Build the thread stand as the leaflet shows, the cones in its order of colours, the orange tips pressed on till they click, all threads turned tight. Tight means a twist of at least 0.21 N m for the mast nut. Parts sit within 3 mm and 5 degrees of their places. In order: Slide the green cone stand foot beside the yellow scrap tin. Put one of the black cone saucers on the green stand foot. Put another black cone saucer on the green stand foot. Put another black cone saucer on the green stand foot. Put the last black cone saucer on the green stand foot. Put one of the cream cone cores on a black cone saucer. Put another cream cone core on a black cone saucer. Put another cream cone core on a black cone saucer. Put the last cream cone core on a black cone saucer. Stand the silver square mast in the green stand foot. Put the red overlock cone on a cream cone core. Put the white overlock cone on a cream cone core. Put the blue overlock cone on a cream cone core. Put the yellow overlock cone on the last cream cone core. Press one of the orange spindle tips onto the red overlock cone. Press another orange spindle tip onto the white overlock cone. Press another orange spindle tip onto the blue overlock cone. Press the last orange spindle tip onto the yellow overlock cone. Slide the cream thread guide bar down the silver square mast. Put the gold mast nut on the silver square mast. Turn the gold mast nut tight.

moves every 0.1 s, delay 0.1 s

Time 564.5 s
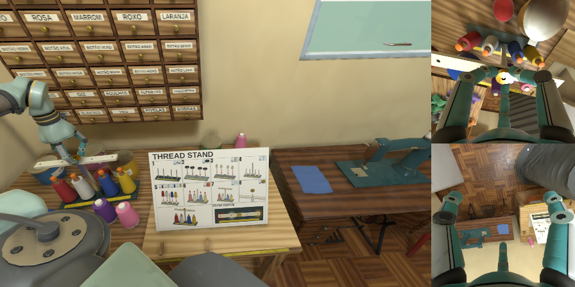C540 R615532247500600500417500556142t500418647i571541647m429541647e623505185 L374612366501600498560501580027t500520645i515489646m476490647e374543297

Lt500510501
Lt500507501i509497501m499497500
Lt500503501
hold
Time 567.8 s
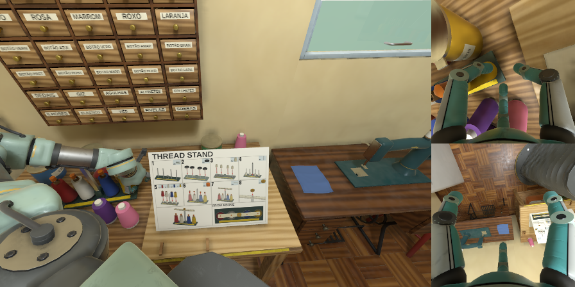C540 R614532247500600500417500556142t500418647i571541647m429541647e622504184 L420650369485590540597506522043t500529646i525485646m474486646e381556313

hold
L500499499
hold
hold
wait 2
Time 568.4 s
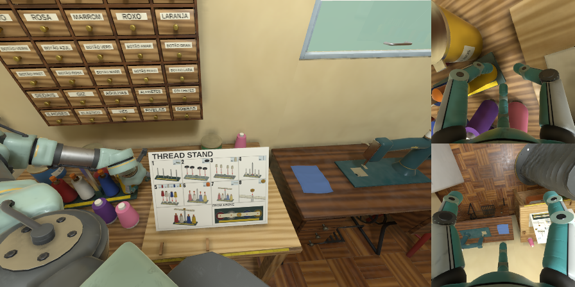C540 R615532247500600500417500556142t500418647i571541647m429541647e622504184 L420651370485590540597506522043t500529646i525485646m474486646e382556313

hold
L500499499
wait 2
L499505501t500495500i496502500m505502500
L498511503t500494500
L497518505t500492498i490505497m510505497
L497522507t500498500i498501500m502501500
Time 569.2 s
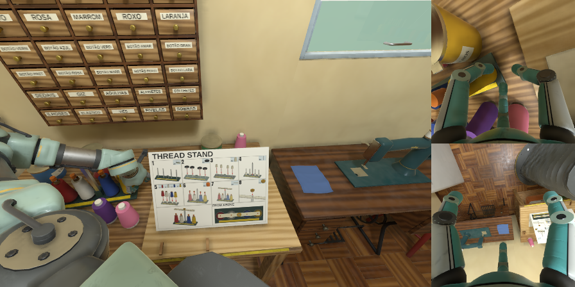C540 R615532247500600500417500556142t500418647i571541647m429541647e622504185 L420653371485590540597506522035t500525646i523487646m477487646e382557315

L496524508t500496501i497502501m503502501
L497525508500501499500t500498501m501501501
L497523507t500496501i497502501m503502501
L497519506t500492497i490506496m510506496
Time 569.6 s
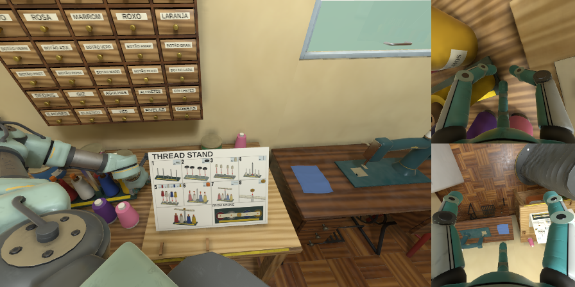C540 R615532247500600500417500556142t500418647i571541647m429541647e622504184 L419661373486590540597506522027t500521647i519489647m481489647e385559319

L498515504500500500500t500483492i479512488m521512488
L498511503t500501500i500500501m501500500
Li506497503m494496503
hold
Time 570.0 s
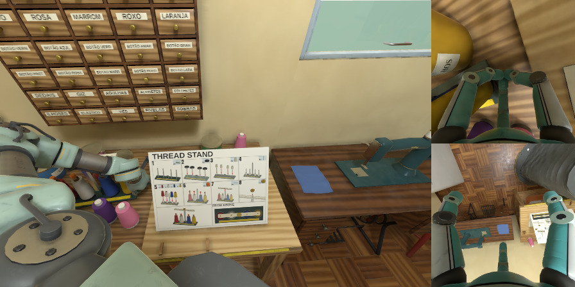C540 R614532247500600500417500556142t500418647i571541647m429541647e622504184 L418667375486590540598506521006t500512644i509495643m491495642e388562322

L500500499i505497502
Lm498499501
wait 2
L496498498
L492498498
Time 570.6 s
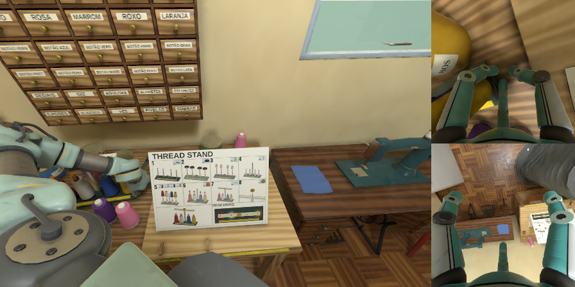C540 R614532247500600500417500556142t500418647i571541647m429541647e622504184 L418667375486590540598506521022t500519647i516491647m483490647e388562322

L488498497
L485498496
L482499495
L479500495m498495502
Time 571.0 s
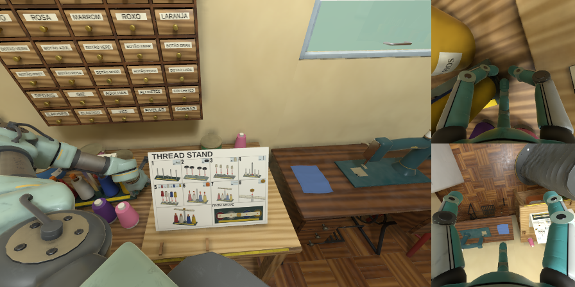C540 R614532247500600500417500556142t500418647i571541647m429541647e622504185 L415667375486590540598506521020t500519647i516491647m485494645e387561321

L476501495500499501500m496492503
L473501494500499501500m494490504
L469501493m493486505
L464502492i500497500m493483506
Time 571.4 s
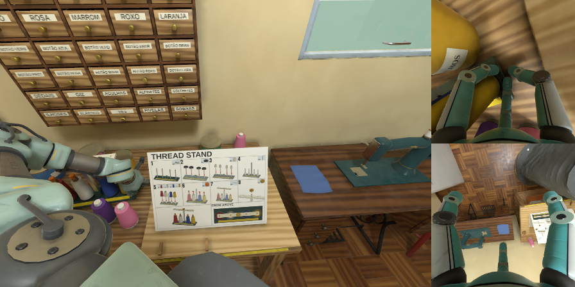C540 R614532247500600500417500556142t500418647i571541647m429541647e621504184 L411666374486590540598506520019t500519647i517493646m486503643e385560319

L460502490m493480506
L457502489i500495500m492477507
L455502489m492474507
L456502489i499494501m491471508
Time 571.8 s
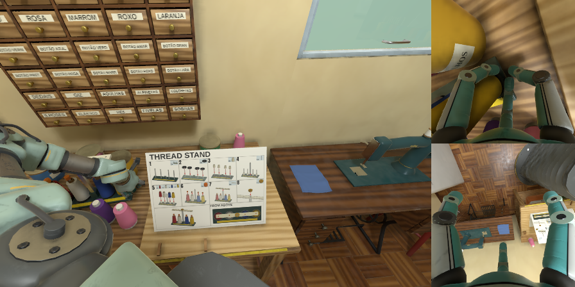C540 R614532246500600500417500556142t500418647i571541647m429541647e620504183 L405666373485590540598508519020t500519647i517493646m485505642e382559317

L458501490i499494501m490469508
L461501490m489467508
L465502491m489464508
L474502494m488464507
